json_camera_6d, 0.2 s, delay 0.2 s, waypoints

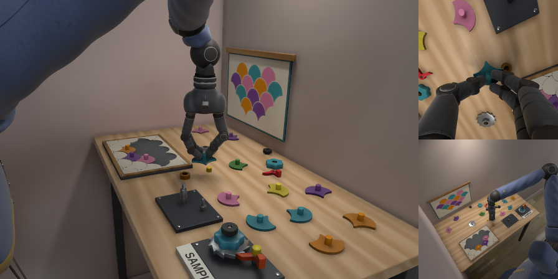R -14 31 911, -2 95 32, -100 -3 3, 6, tips 0 -15 176, 15 15 178, -15 13 177. Base. Camera 395, 2 -95 -32
{"arm": {"position": [-0.014, 0.031, 0.911], "rotation": [-0.032, 0.323, -0.946, -0.999, -0.026, 0.025], "gripper": 0.006, "thumb": [0.000, -0.015, 0.176], "index": [0.015, 0.015, 0.178], "middle": [-0.015, 0.013, 0.177]}, "base": [0.000, 0.000, 0.000]}

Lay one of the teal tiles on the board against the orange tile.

{"arm": {"position": [-0.086, -0.004, 0.973], "rotation": [-0.418, 0.278, -0.865, -0.908, -0.147, 0.392], "gripper": 0.003, "thumb": [0.000, -0.013, 0.175], "index": [0.015, 0.013, 0.177], "middle": [-0.015, 0.014, 0.177]}, "base": [-0.001, 0.001, 0.000]}
